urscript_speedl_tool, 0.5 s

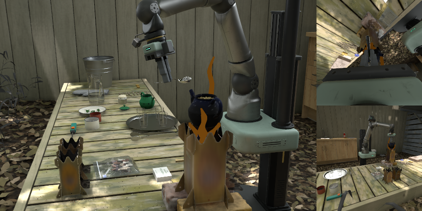R 25 224 1099, 26 95 -17, 55 0 83, 6. Base. Camera 679, -1 28 96, 100 2 0

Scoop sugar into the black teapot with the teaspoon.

speedl(in_tool([-0.043, -0.008, 0.015, -0.03, 0.01, -0.08]), a=5)
rq_move(255)
set_base([0.000, 0.000, 0.000])
